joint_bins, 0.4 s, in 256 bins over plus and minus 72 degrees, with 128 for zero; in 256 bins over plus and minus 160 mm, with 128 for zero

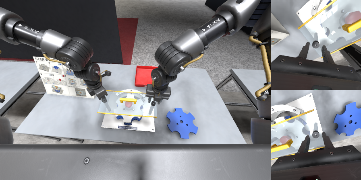R joints 119 9 -122 133 -52 5 36, 371 -108 183, 0 0 -100, -17 -99 0, 42. L joints 116 25 -121 133 -61 5 -37, 395 190 183, 0 0 -100, -77 -64 0, 42. Torso joints 786. Base. Head 0 54. Camera 123 0 640, 58 0 -81, 0 -100 0

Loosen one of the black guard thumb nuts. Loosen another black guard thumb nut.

125 126 125 127 130 124 128 98 124 128 127 127 128 124 127 98 127 128 128 128 128 128
